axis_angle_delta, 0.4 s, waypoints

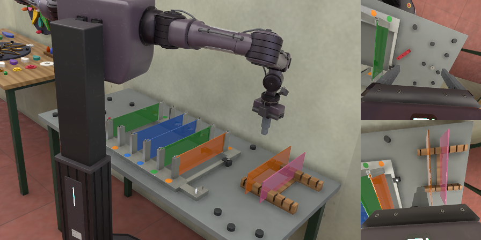R 350 -503 212, 0 0 -100, -26 -97 0, 0. L 383 356 267, 0 0 -100, 3 100 0, 110. Base. Camera -997 -835 891, 80 42 -44, 48 -87 6

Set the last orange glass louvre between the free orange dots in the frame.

right position: 0.0 0.0 0.1; gripper: 5.5
left position: 0.0 0.0 0.0
base: 0.0 0.0 0.0
